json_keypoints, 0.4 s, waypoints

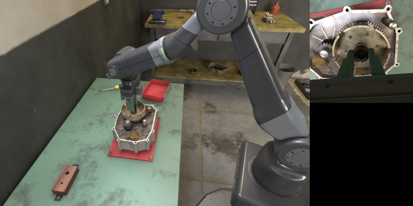R 637 -34 150, 0 0 -100, 21 -98 0, 25. Camera 277 477 676, 34 -69 -64, -90 -43 -1
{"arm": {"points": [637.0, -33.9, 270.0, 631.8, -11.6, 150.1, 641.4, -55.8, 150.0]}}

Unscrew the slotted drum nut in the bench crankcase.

{"arm": {"points": [637.6, -32.9, 270.3, 631.4, -24.7, 150.3, 642.7, -41.1, 150.2]}}
